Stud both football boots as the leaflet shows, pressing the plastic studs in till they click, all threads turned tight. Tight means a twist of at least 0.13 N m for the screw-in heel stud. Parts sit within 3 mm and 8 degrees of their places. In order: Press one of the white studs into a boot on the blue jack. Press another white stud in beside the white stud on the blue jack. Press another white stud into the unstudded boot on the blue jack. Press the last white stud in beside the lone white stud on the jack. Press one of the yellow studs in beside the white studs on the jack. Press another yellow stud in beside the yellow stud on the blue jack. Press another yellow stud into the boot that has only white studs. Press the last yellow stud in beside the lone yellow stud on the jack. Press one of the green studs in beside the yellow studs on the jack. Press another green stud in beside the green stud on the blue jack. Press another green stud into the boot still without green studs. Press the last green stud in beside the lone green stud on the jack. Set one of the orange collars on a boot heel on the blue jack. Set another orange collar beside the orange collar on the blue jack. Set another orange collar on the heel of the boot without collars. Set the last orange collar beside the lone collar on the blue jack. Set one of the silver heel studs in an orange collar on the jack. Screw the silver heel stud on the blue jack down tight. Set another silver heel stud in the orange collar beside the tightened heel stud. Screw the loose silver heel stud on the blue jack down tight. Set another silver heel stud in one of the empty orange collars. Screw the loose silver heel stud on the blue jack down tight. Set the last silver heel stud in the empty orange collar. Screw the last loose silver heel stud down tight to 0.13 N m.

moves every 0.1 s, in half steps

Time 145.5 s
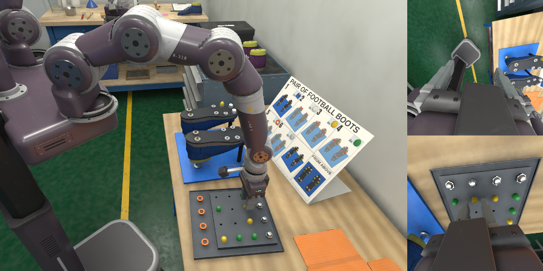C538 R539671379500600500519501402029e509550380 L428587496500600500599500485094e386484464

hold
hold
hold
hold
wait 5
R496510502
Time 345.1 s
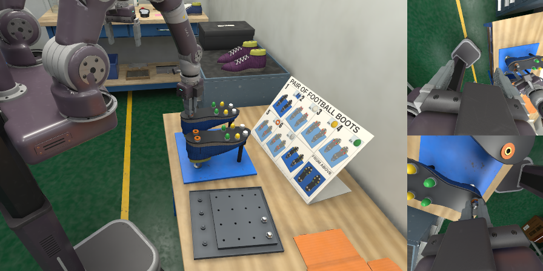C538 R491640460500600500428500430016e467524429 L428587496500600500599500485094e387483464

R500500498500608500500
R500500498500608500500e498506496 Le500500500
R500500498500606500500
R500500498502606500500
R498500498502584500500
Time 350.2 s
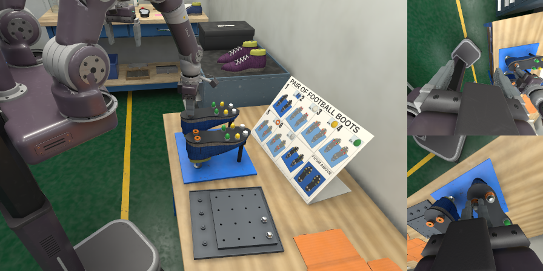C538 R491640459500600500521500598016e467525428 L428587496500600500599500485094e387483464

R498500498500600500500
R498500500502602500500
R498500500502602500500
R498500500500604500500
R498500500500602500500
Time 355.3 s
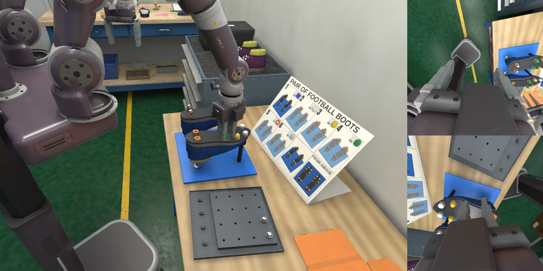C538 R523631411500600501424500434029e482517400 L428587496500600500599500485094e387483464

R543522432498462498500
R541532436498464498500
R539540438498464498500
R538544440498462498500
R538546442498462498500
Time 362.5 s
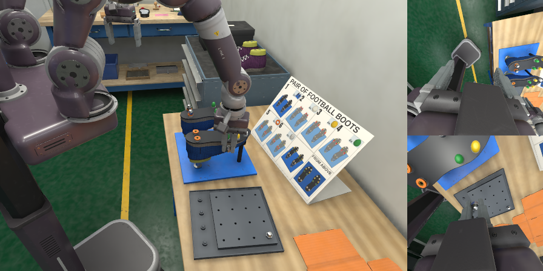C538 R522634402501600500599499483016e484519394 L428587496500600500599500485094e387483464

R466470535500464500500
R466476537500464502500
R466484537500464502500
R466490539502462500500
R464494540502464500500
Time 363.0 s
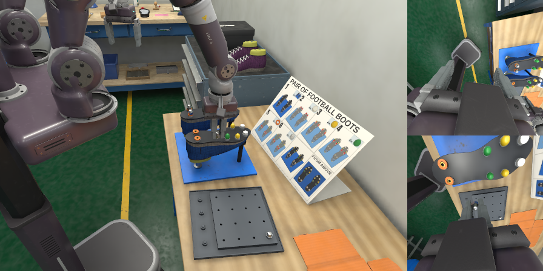C538 R513629412500600500598500518016e477514399 L428587496500600500599500485094e387483464

R462498540500464500500
R462500540500464500500
R462500540502464500500
R464500540502464500500
R462500540500464502500
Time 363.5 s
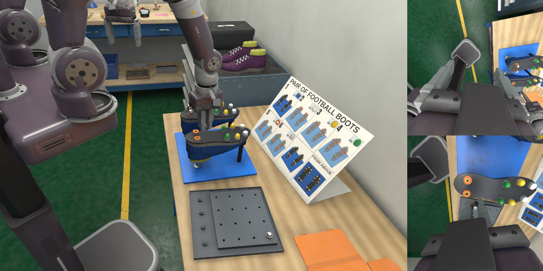C538 R503629424500600500586500550016e472512405 L428587496500600500599500485094e387483464

R464500540500464502500
R466504539502466500500
R471512531502472500500
R480520518502484500500
R491524507502494500500
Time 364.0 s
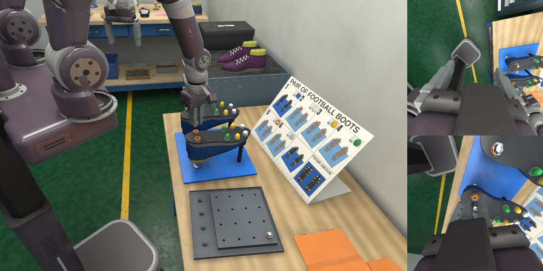C538 R496633432500600500572500569016e469514411 L428587496500600500599500485094e387483464

R498516500
hold
R498498498
hold
hold
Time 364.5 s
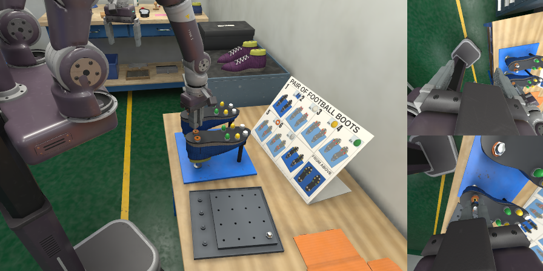C538 R497634432500600500572500570016e470516412 L428587496500600500599500485094e387483464

hold
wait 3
R498504498
R498510500
R498512500
R498510500
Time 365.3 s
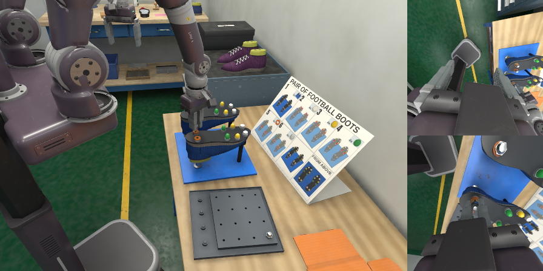C538 R497637432499600500572500569016e471517412 L428587496500600500599500485094e387483464

R498510498
R498508498
R498506498
R498506500
hold
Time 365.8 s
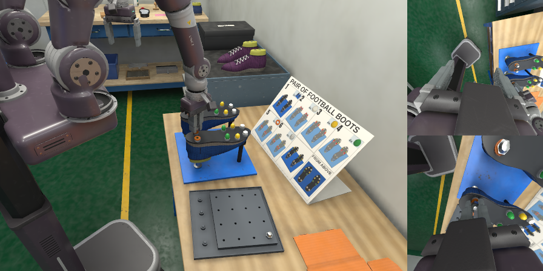C538 R496639432499600500572500570016e472519413 L428587496500600500599500485094e387483464

hold
R498500500500542500500
R498500500500586500500
R498500500500602500500
R498500500500604500500e496504498 Le500500502
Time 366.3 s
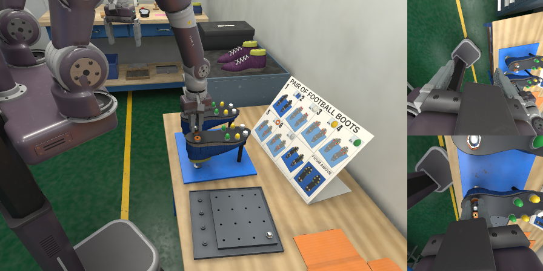C538 R497639432500600500596500527016e472519413 L428587496500600500599500485094e387483464

R498500500500602500500
R498500500500604500500
R498500498500602500500
R498500498500602500500
R498500500500604500500
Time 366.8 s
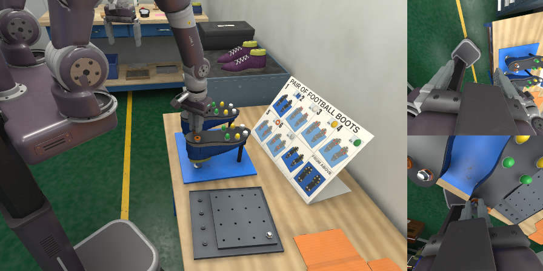C538 R497639432500600500578500437016e472519413 L428587496500600500599500485094e387483464

R498500500502604500500
R498500500502604500500
R498500500502602502500
R498500500502602502500
R498500500500604500500
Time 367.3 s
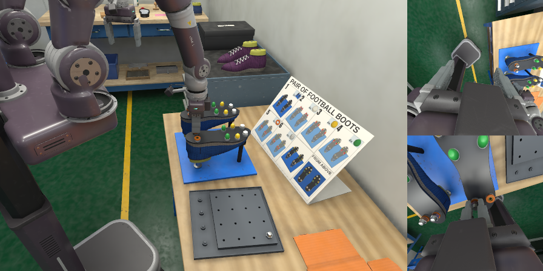C538 R497639432500600500494500400016e472519413 L428587496500600500599500485094e387483464

R498500500500604500500
R498500500502602500500e496502498
R498500500502604500500
R498500500502604500500
R498500500500602500500
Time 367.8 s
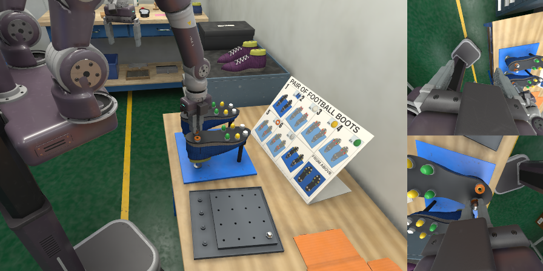C538 R497639432500600500414500449016e472519413 L428587496500600500599500485094e386484464

R498500500500600500500
R498500500502602500500
R498500500502602500500
R498500500500604500500
R498500500500596500500e494504497 Le500498500
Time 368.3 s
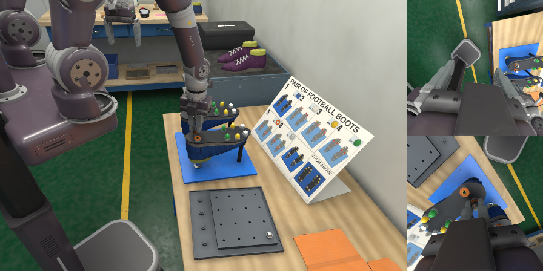C538 R497639432500600500409500541016e472519414 L428587496500600500599500485094e386484464

R498500500500558500500
R498500500500522500500
hold
hold
R498500500500498500510
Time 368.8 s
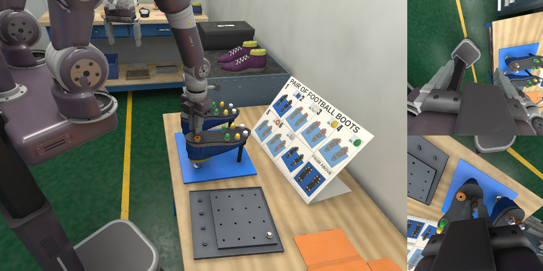C538 R496639432500600500423500563016e472519413 L428587496500600500599500485094e387484464

R498500500500498500508
hold
hold
R498496500500492498500
R498496500500456498500
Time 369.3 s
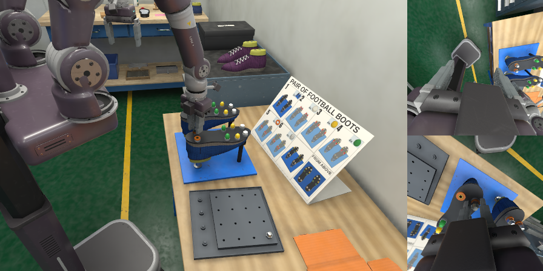C538 R497639432500600500421500561024e471519413 L428587496500600500599500485094e386484464

R498496498500416500500
R498496498500396500500
R498496500500394500500
R498496500500392500500
R498498498500392500500
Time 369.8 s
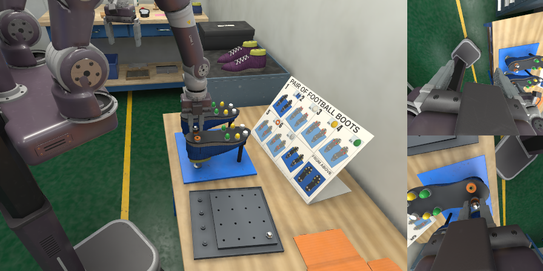C538 R497639432500600500403500476024e471519413 L428587496500600500599500485094e386484464

R498498498500392500500
R498496500500394500500
R500496500500392500500
R500496500500392500500
R498496498500392500500
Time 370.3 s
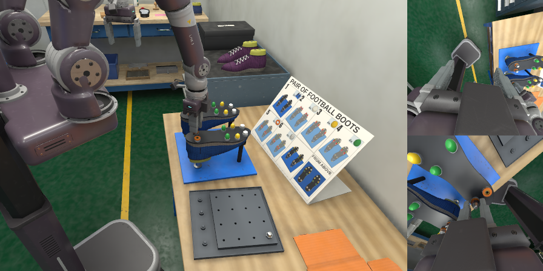C538 R497638432500600500469500405024e472518413 L428587496500600500599500485094e386484464

R498498498500392500500
R498498500500392498500
R498498500500394498500
R498498498500392500500
R498498498498392500500e496504498 Le500498500
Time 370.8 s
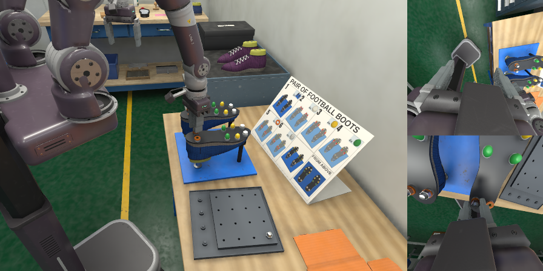C538 R497638432500600500564500423024e472518413 L428587496500600500599500485094e386484464

R498500500500392500500
R498500500500394500500
R498500498500394498500
R498500500500392498500
R496502500500392500500
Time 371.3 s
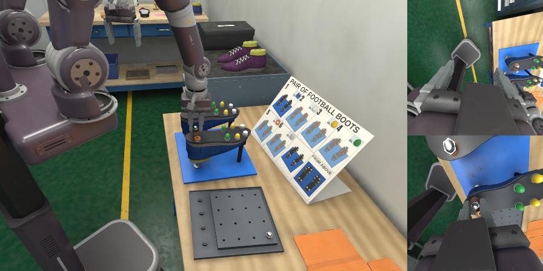C538 R497638432500600500599500513024e471518413 L428587496500600500599500485094e387483464

R498502498500394500500
R498500498500394498500
R498498498500392498500
R498500498500392500500
R498500500500400500500
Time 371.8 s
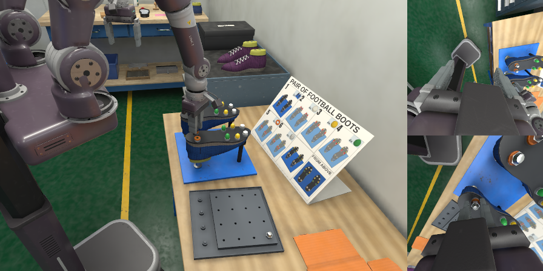C538 R496639432499600500542500591024e472519413 L428587496500600500599500485094e387483464

R498500500500438498500
R498498500500478498500
hold
hold
R498498498500500500476
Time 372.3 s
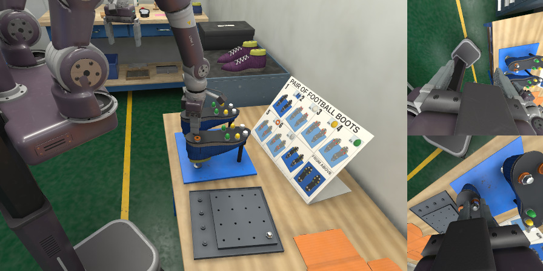C538 R496639432500600500515500599024e472519413 L428587496500600500599500485094e387483464

hold
hold
hold
R500500500500508500500
R500500500500546500500
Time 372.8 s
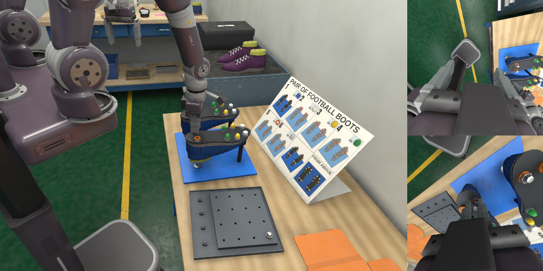C538 R496639432500600500521500598016e472519413 L428587496500600500599500485094e387483464

R500500500500586500500
R500500500500604500500
R500500500500606500500
R498500500502608500500
R498500498502608500500e496504496 Le500498500
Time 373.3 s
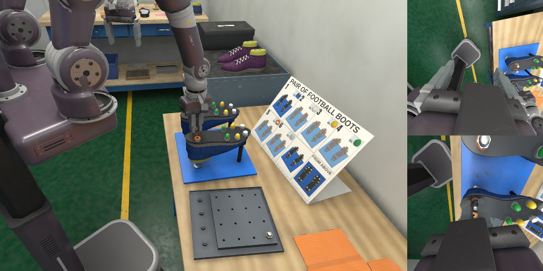C538 R497639432500600500593500538016e472519414 L428587496500600500599500485094e387483464

R498500498500608500500
R498500498500608500500
R498500498502608500500
R498500498500606500500
R498500498500608500500
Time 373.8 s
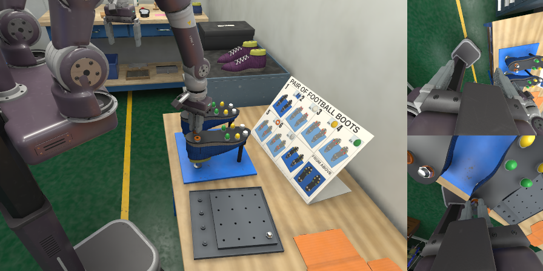C538 R497639432500600500581500442016e472519413 L428587496500600500599500485094e387483464

R498500498502608500500
R498500498502606500500
R496500498500606500500
R496500500500608502500
R496500500502610502500
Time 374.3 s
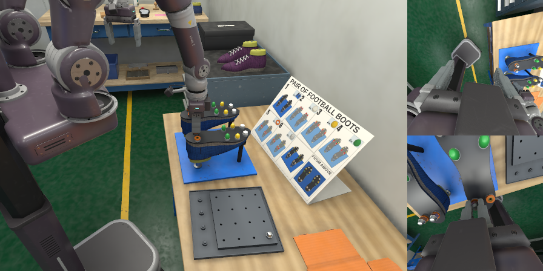C538 R497639432500600500494500400016e472519414 L428587496500600500599500485094e387483464

R496500500502608500500e496504496 Le500498500
R496500500500606500500
R496500500500608500500
R496500500502608500500
R496500500502608500500
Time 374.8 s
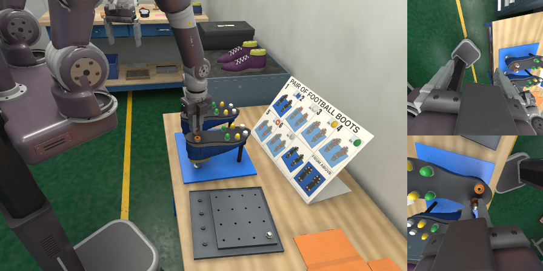C538 R497639432500600500413500451016e472519413 L428587496500600500599500485094e387483464

R498500500500606500500
R498500500500608500500
R498500502502608500500
R498500502502608500500
R498500502500602500500
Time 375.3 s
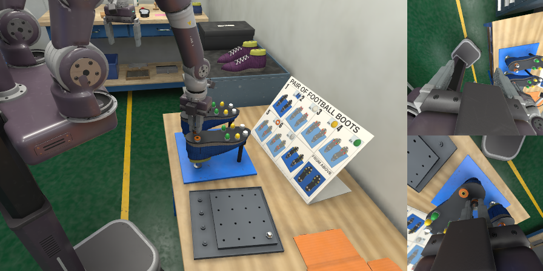C538 R496639432500600500412500548016e472519414 L428587496500600500599500485094e387483464

R498500502500562500500
R498500500502522500500
hold
hold
R498500500500498500510
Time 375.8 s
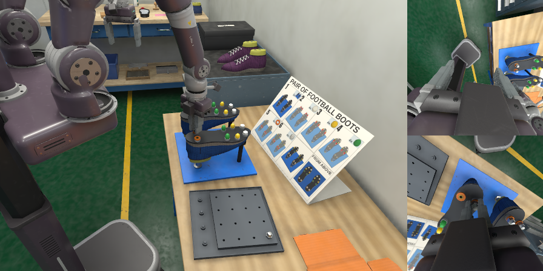C538 R496639432500600500423500563021e472519413 L428587496500600500599500485094e387483464

R498500500500498500508
R500498500500492500500
R498496500500454498500
R498496500500414498500e494502495 Le500500502
R498496500500396500500
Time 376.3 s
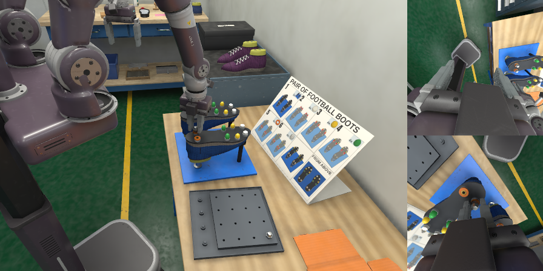C538 R496639432500600500403500525024e472519413 L428587496500600500599500485094e387483464

R498496498500394500500
R498496498500394500500
R500496500500394500500
R500496500500394500500
R498498500500392500500
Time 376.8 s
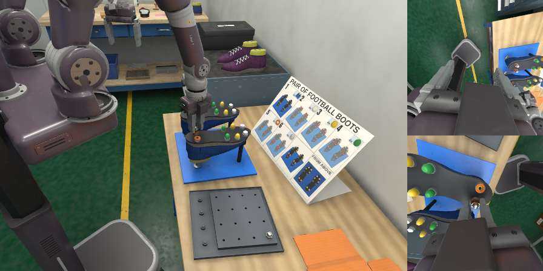C538 R497638432500600500427500432024e472519413 L428587496500600500599500485094e387483464

R498498498500390500500
R498496498500392500500
R498496500500392500500
R498498500500394500500
R498498500500392500500
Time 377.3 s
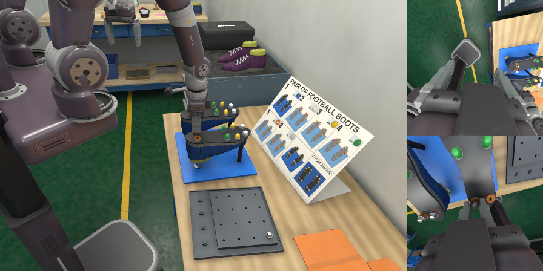C538 R497638432500600500518500402024e472518413 L428587496500600500599500485094e387483464

R498498498500392498500
R498498498500392498500
R498498500500394500500
R498500500500392500500e496504498 Le500500500
R498500500500392498500
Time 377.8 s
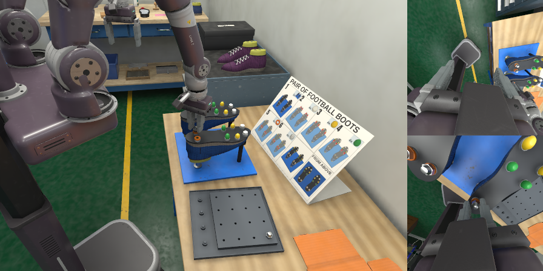C538 R497638432500600501593500463024e472518413 L428587496500600500599500485094e387483464

R498500498500394498500
R498500498498392500500
R498500498498392500500
R498500500500392500500
R498500500500394498500
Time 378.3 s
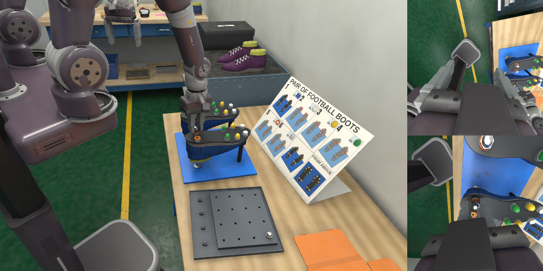C538 R497639432499600500581500559024e472519413 L428587496500600500599500485094e387483464

R498500498500394498500
R498500498500392500500
R498500500500400500500
R498500500500438500500
R498500498500478500500
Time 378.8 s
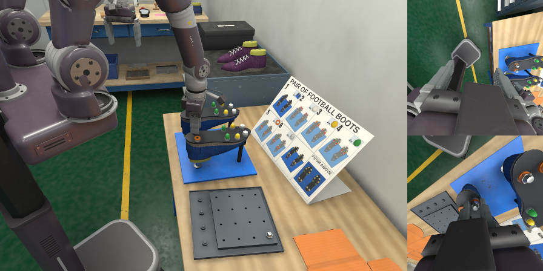C538 R497639432500600500516500599024e472519414 L428587496500600500599500485094e387483464

hold
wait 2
R498498500
R498498500500500500476
hold
hold
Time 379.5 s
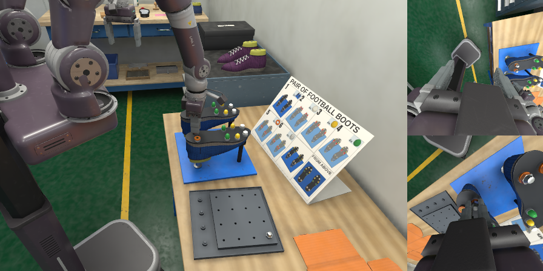C538 R497639432500600500516500599016e472519414 L428587496500600500599500485094e387483464

hold
R498498500500524500500
R498500500500566500500
R498500500500598500500
R498500500500606500500e496504498 Le500500502
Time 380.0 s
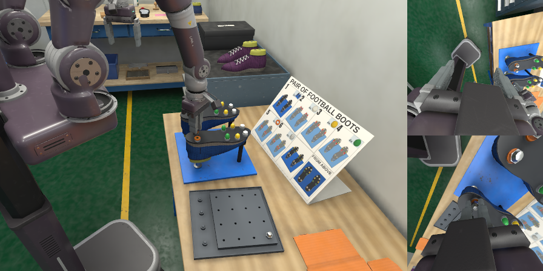C538 R497639432500600500563500578016e472519414 L428587496500600500599500485094e387483464

R498500500500608500500
R498500500500608500500
R498500500500606500500
R498500500500606500500
R498500500500606500500
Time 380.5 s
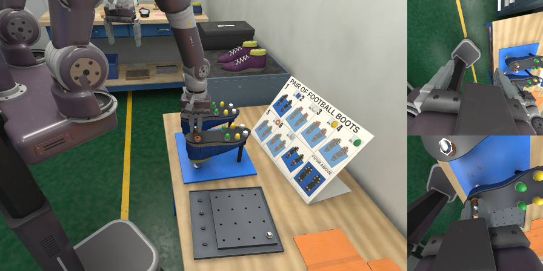C538 R497639432500600500600500499016e472519413 L428587496500600500599500485094e387483464

R498500500500608500500
R498500500502608500500
R498500500502608500500
R498500500502608500500
R498500500500606500500
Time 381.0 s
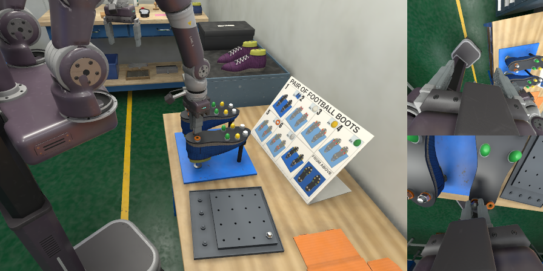C538 R497639432500600500543500410016e472519414 L428587496500600500599500485094e387483464

R498500500502606500500
R498500500502608500500e496504496 Le500500500
R498500500502608500500
R498500500502606500500
R498500500502608500500
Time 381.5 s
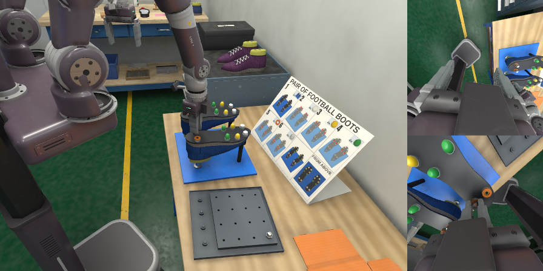C538 R497639432500600500447500415016e472519413 L428587496500600500599500485094e387483464

R498500500502608500500
R498500500502610500500
R498500500502610500500
R498500500502608500500
R498500500500606500500
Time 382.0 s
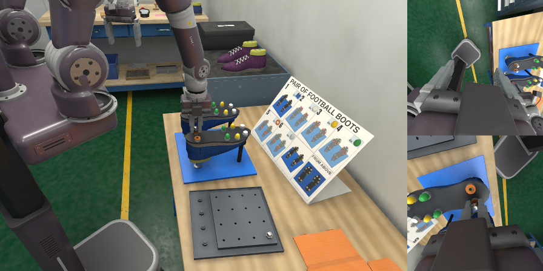C538 R497639432500600500400500500016e472519414 L428587496500600500599500485094e387483464

R498500500500606500500e496504498 Le500500500
R498500500502608500500
R498500500502586500500
R498500500500542500500
hold
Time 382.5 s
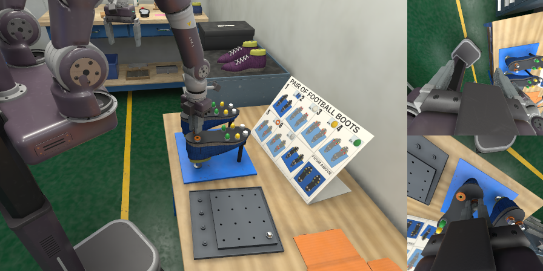C538 R497639432500600500422500563016e472519413 L428587496500600500599500485094e387483464

hold
hold
R498500500500498500510
R498500500500498500508
hold
hold
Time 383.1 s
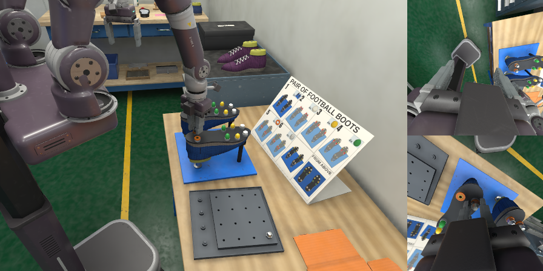C538 R497640432500600500422500563024e472520414 L428587496500600500599500485094e387483464

R498496498500476500500
R498496498500434500500
R498496500500404500500
R498496500500394500500
R498496500500392500500
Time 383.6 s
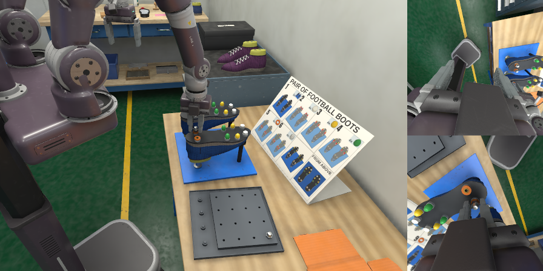C538 R497639432500600500400500505024e472519414 L428587496500600500599500485094e387483464

R498496498500392500500
R498496498500392500500
R498496498500392500500
R498498500500394500500
R498498500500394500500
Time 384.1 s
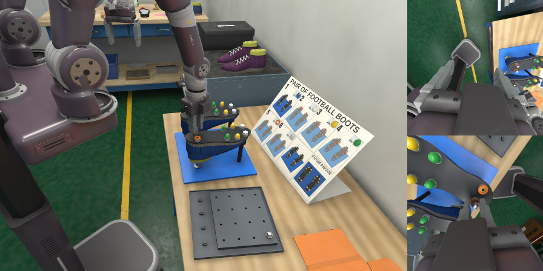C538 R497639432500600500442500418024e472518414 L428587496500600500599500485094e387483464

R498496500500394500500e496500496
R498496498500394500500
R498498498500392500500
R500498500500394500500
R500500500500392500500
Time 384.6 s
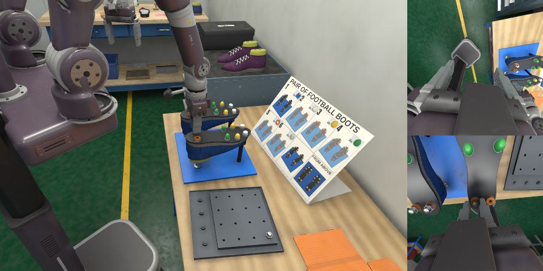C538 R497638432500600500537500407024e472518413 L428587496500600500599500485094e386484464

R498498500500390500500
R498498498500392500500
R498500498500392498500
R498500498500394498500
R496500500500392500500
